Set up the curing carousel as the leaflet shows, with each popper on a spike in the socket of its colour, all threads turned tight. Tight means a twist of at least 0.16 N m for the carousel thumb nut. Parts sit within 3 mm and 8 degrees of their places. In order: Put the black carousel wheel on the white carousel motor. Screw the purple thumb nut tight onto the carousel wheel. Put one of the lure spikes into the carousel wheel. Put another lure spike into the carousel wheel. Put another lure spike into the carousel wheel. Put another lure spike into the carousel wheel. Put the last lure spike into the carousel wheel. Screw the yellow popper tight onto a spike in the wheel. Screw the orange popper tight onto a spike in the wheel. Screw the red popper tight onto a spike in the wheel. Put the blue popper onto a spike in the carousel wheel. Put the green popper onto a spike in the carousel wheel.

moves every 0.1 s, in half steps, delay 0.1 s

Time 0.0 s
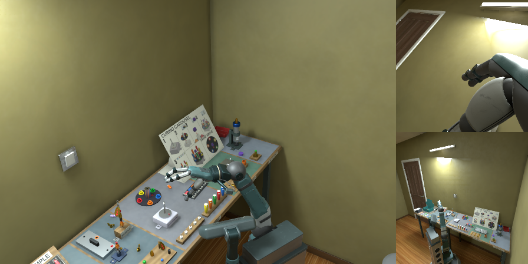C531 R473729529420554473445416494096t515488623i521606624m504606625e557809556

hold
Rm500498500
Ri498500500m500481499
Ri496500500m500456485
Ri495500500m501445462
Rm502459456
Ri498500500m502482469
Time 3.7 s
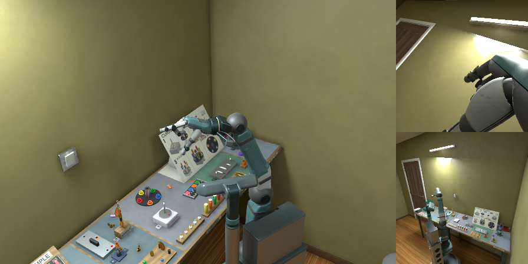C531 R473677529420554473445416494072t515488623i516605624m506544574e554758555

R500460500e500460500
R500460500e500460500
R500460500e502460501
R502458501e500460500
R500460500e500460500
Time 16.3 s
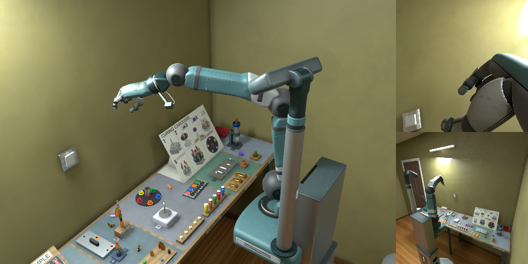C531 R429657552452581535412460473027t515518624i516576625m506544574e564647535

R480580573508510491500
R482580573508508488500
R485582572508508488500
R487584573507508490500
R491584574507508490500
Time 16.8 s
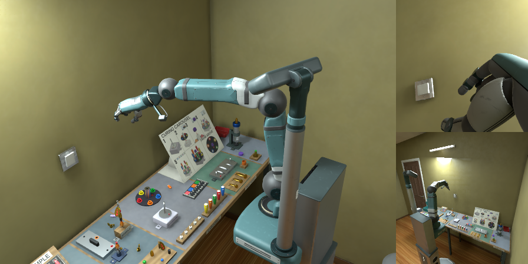C531 R424679572463582544407471478027t515518624i516576625m506544574e556648537

R494584570507508490500
R496586570506506492500
R497588568506506492500
R500588568506506492500
R501588566504506491500
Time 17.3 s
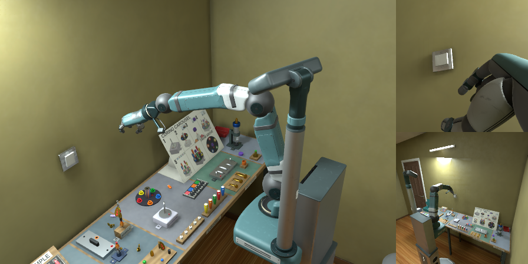C531 R423701589473582550404479482027t515518624i516576625m506544574e547650541

R502590564504506491500
R505592561504506491500
R506592559503504492500
R505592557503504492500
R508596553503504492500
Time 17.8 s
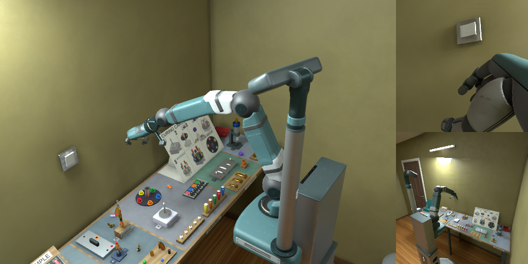C531 R424728607484582554401489487027t515518624i516576625m506544574e536654549

R507598551502504494500
R508598546502504494500
R509600544502504494500
R509602540503502495500
R507602536502502497500
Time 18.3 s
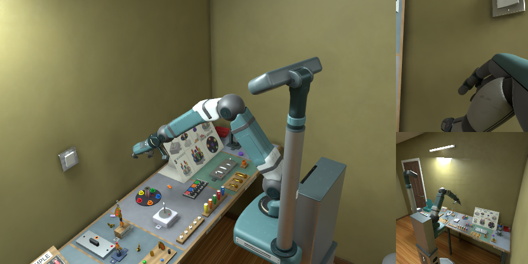C531 R426756620491582556401496491027t515518624i516576625m506544574e524662559

R506604531501502496500
R507606529501502496500
R508606524
R505606518501502498500
R505604511
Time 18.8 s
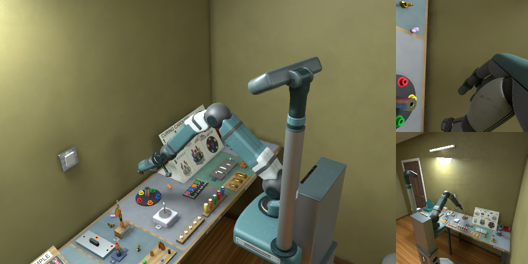C531 R428782628495582557400499493027t515518624i516576625m506544574e512676569

R506598509
R504580505
R504558501500500500500
R503530499
hold
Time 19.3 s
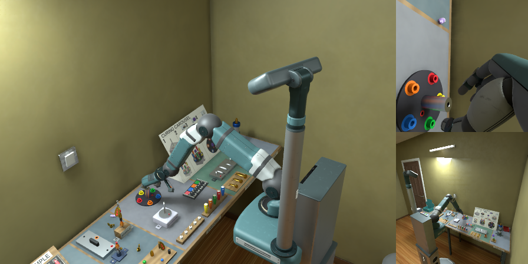C531 R429806630496582557400500493027t515518624i516576625m506544574e504690575

hold
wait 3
R498500499
hold
hold
hold
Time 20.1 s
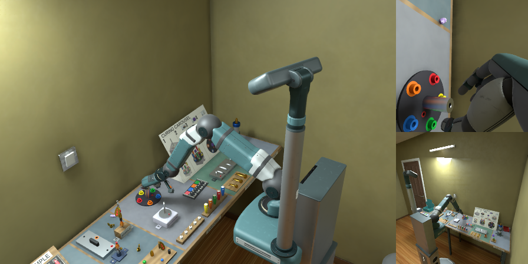C531 R429807630496582557400500493027t515518624i516576625m506544574e504691575

R489506517
R475514534500502500500
R467522543500504500500
R469524539
R479528527
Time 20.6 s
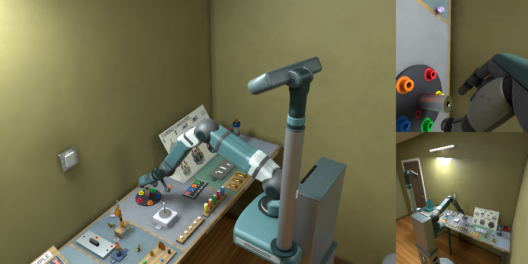C531 R423810637497582557400500495027t515518624i516576625m506544574e502697578

R489530512
R498532503
R500530500
R501518498
hold
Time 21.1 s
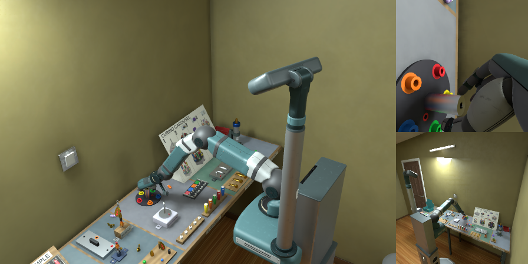C531 R421818639498582557400500495027t515518624i516576625m506544574e499706581

hold
Rt500505500i499496500
hold
Rt500505500i500496500
R500500500t500504500i500495500
Rt500503500
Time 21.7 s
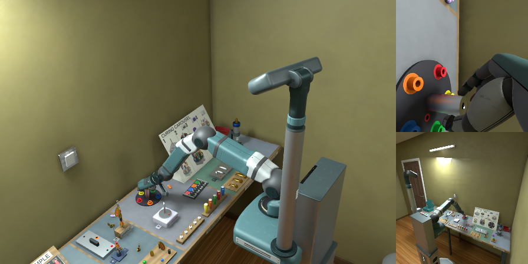C531 R421818639497582557400500495021t515522624i515573625m506544574e499707581

Rt500503500i500496500
Rt500503500i500495500
Rt500503500
Rt500504500i500501500
Rt499500500i500499500
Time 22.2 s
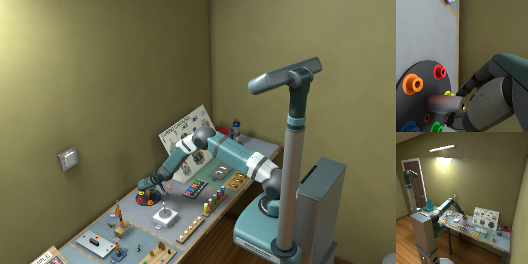C531 R421818639497582557400500495014t515527624i515567626m506544574e499707581

Rt500506498i501491498m500500499
Rt501513496i502483495m500500497
R500496500t502518494i503480493
R500478500t502518495i503482494m500500497
R500458500t502518495m500500497
R500438500m500500497
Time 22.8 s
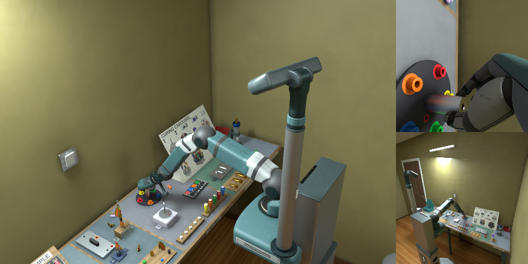C531 R421817639497582557400500495012t516528624i516565625m506544571e499706580

R500426500m500500497
R500430500
R502444501m500500497
R502468501
Rm500500497
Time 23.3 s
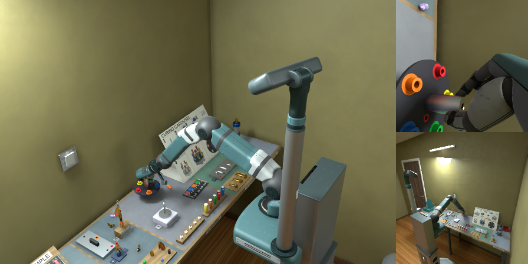C531 R421801639497582558400500495012t516528624i516565625m506544568e504694577

R499498502
Rm500501498
hold
hold
B503500497
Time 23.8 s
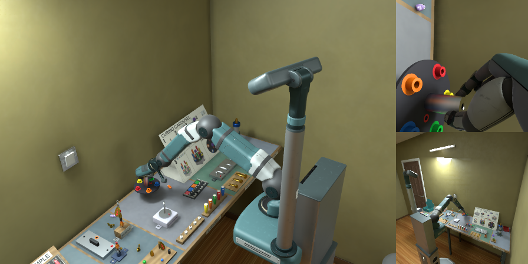C531 R421799639497582557400500495012t516528624i516565625m506545564e504693577

B509500489
B513500483
B509500486
hold
hold
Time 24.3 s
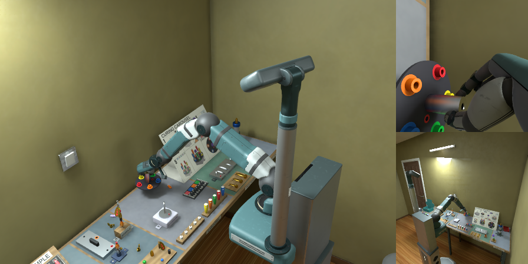C531 R422799647499582557400500499012t516528624i516565625m506545563e503693583

hold
hold
hold
hold
hold
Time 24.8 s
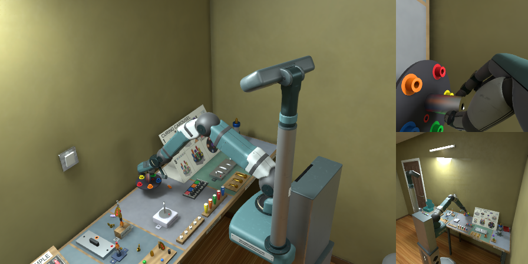C531 R422799648500582557400500499012t516528624i516565625m506545563e503693582

hold
R505478496
R514456490
R531450477
R549458462
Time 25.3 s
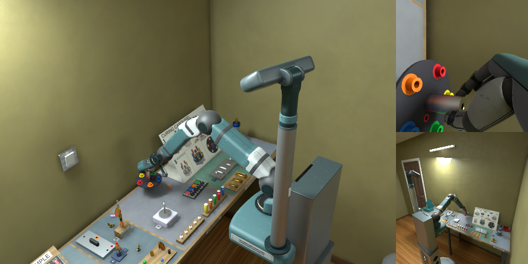C531 R424794646499582558400500499012t516528624i516565625m506545563e505689581

R565470448
R577480440
R583486434
R586488433
R585490435
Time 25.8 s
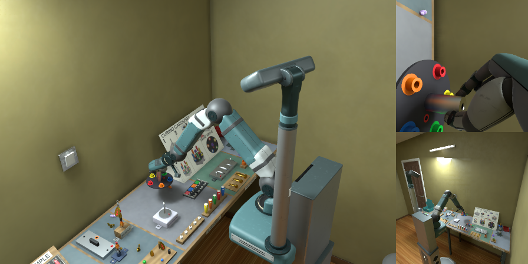C531 R439787634499582558400500499012t516528624i516565625m506545563e515672573

R585490435498500499500
R582490436t503519494m500500499
R577492440
R562494454
R544496466501498498500
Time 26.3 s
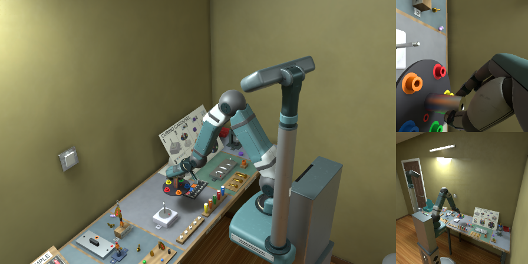C531 R464783614498582557400499498012t517528624i516565625m506545563e526660564

R525498483
hold
hold
hold
hold
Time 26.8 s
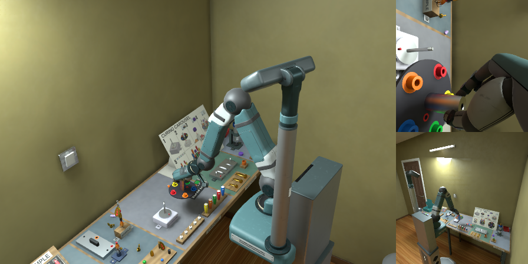C531 R470783610498582558400500497012t517528624i516565625m506545563e530658562

hold
hold
hold
R480498487500494500500t501518494
R458496474501488498500
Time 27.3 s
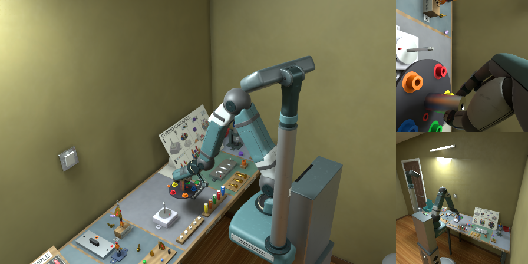C531 R470783610498582558400500497012t517528624i516565625m506545563e530658562

R435494460501482498500
R422496452501478498500
R425500454503480499500
R440506460503484499500
R460518473502488501500
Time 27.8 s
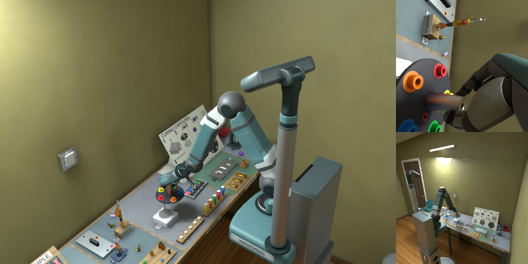C531 R453782600491581558402502482012t517528624i516565625m506545563e524660558

R479528485500494500500
R491532492
R498532496
R501534498499502502500
R501536498496504502500
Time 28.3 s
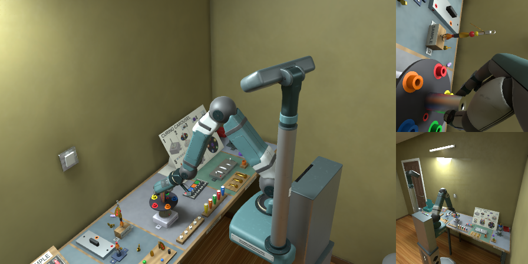C531 R447789597488581558403502476012t517528624i516565625m506545563e516665559

R499532502490510501500
R499524502482516498500
R498512503478520498500
R498506503475524499500
R498502503472526499500
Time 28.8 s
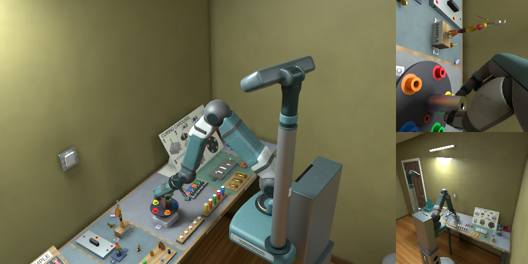C531 R447797597494587549401500487012t517528624i516565625m506545563e512670562

R497502505472528499500
R497502505476528501500
R500504504477528502500
R500504504476528504500
R500504504478530505500
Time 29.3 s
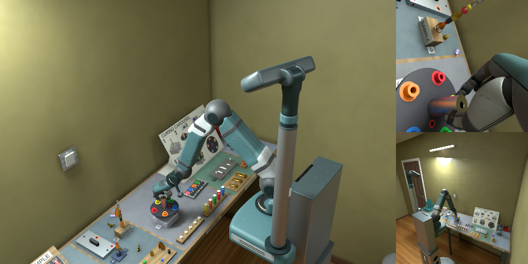C531 R447799597503596529401500511012t516528624i516565625m506545563e512670564

R500506504478530505500
R500506504480530506500t500518495
R501504503480530509500
R502504504480530509500
R502506504480530509500
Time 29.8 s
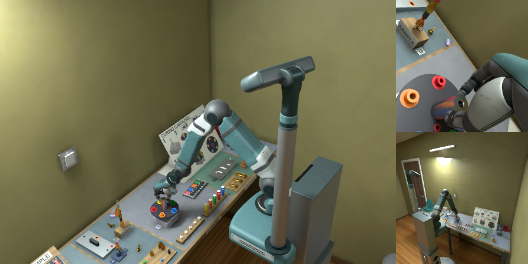C531 R447800597502600506409500541012t516528624i516565625m506545563e512671565

R502506504481530512500
R502506504483530513500
R502504504483530513500
R505506503483530516500
R505506503485530517500t503519494
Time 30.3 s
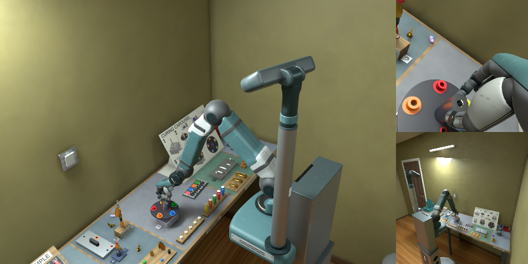C531 R448801597492599490422500563012t515528624i516564625m506545563e512672567

R505508503485528517500
R506508501484528518500
R504508500485528521500
R504508500486526522500
R504508500488526523500
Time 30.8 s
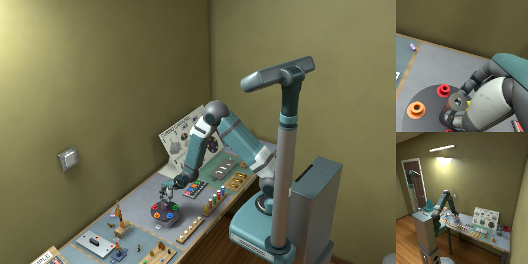C531 R448803598472594481443500582012t516528624i516564625m506545563e510674569

R504508500488524523500
R503504499493514515500
R503502499497504505500
hold
hold
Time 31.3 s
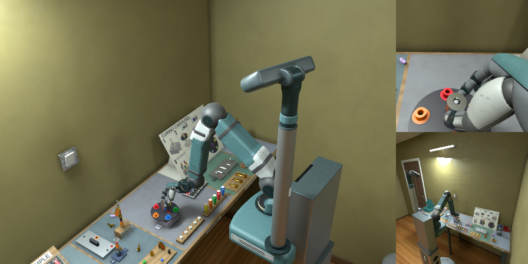C531 R448804598453586479459500591012t516528624i516564625m506545563e508677571

R500504500499502502500
R500510500498504503500
R500512500
R500512500
R500508500
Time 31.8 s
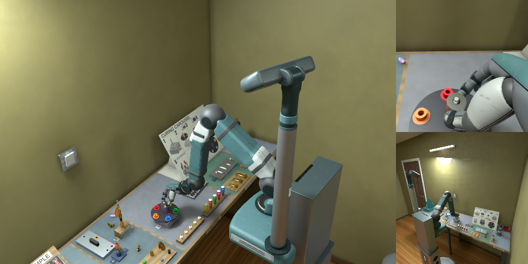C531 R448807598451585479461500592012t516528624i516564625m506545563e507678572

hold
hold
Rt501510498i501491498
Rt499500500i500499500
Rt500498500i500502500
Rt500496500i500504500
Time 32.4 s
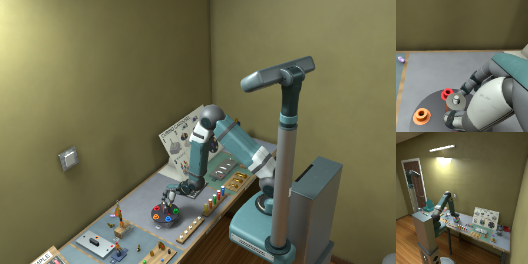C531 R448807598451585479461500592014t516526624i516565625m506545563e507679572

Rt500493500i500508500m500499503
Rt499494500m500499507
Rt499496500i499505500m500498507
Rm500500506
Rm500500505
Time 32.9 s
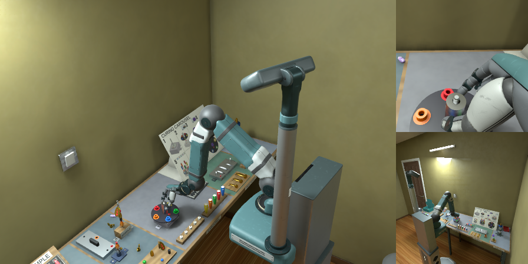C531 R448807598451585479461500592024t516519624i515574625m506543569e507679572

hold
hold
R500478500t500501500i500499500m500500501
R502456501t500506499i501495499m500501500
R507448507502500497500t500501500i500499500m500500501
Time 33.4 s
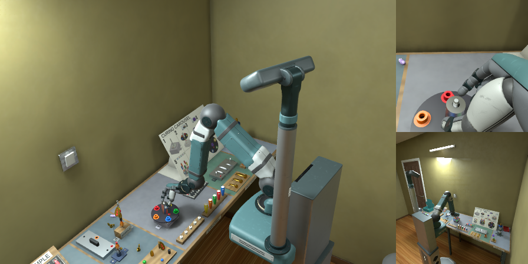C531 R448805598451585479461500592025t516519624i515574625m506543573e508678571

R516450519504500493500m500500501
R530458542504502490500
R546466562506506487500
R559480576505508484500
R565492585506508483500
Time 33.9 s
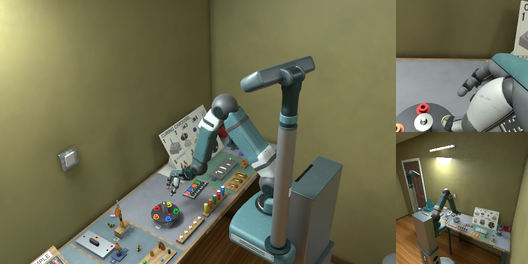C531 R457793608458589483463500593023t515520624i515573625m506543574e519667570

R567500589506506483500
R568506592506506483500
R569510590507504481500
R569512590507502481500
R571512591507500481500
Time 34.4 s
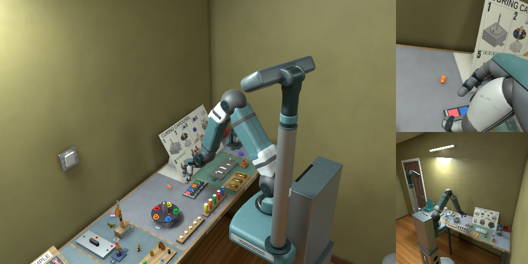C531 R475794632472596490468500595023t515520624i515573625m506543574e528667578

R571512591507498481500
R571512591508496479500
R570514588508494479500
R570512588510492480500
R569512590509492482500
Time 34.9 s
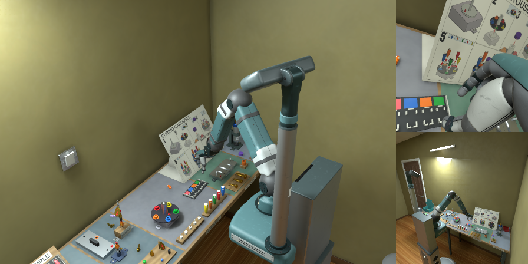C531 R494798656491600496465501594023t515520624i515573625m506543574e534671589

R570514588507492481500
R570514588510490480500
R568512587510488480500
R568512587509490482500
R568514587511490483500
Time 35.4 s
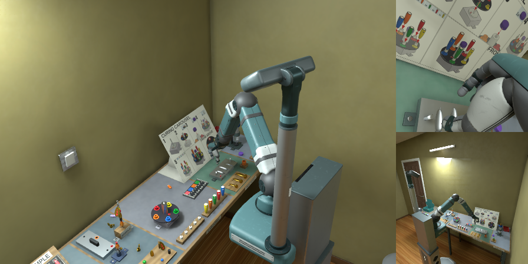C531 R510801678507600503457501590023t515520624i515573625m506543574e541680600

R569514585511490483500
R569516585511490483500
R569516585511490483500
R568518584512492484500
R566522583511492486500
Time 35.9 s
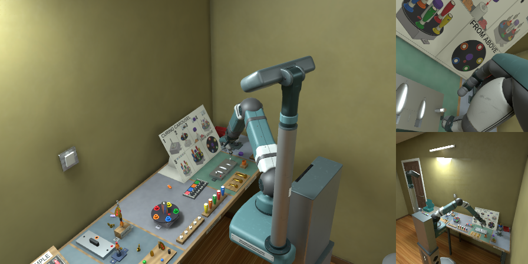C531 R531806704524596514448501585023t515520624i515573625m506543574e548692611

R564528579511494486500
R559534572510494487500
R541538551508494491500
R523536531507496493500
R512522515
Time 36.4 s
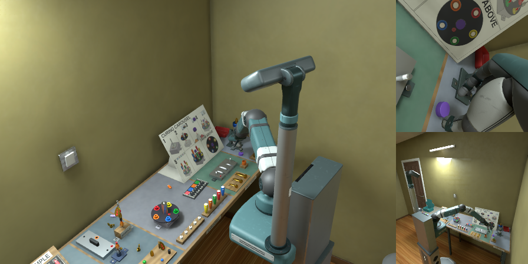C531 R545813722533592522443501582023t515520624i515573625m506543574e554710619

hold
hold
hold
R504510512
R510522525500502500500
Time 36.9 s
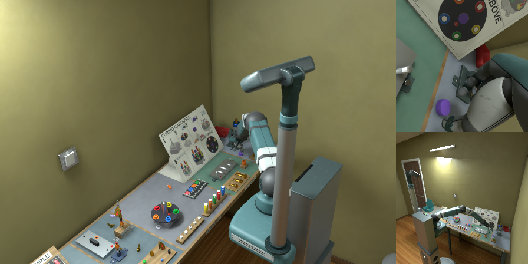C531 R547816724535591524443500582023t515520624i515573625m506543574e555713620

R514530535
R514530535500502500500
R510530522
R504530509
R502528501
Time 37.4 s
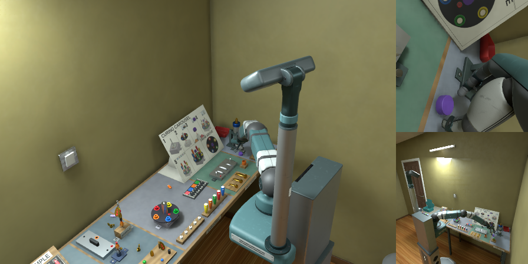C531 R550824732535591523444501583023t515520624i515573625m506543574e556728622

R500524500
R500514500
hold
hold
R500500500t500504500i500496500
hold
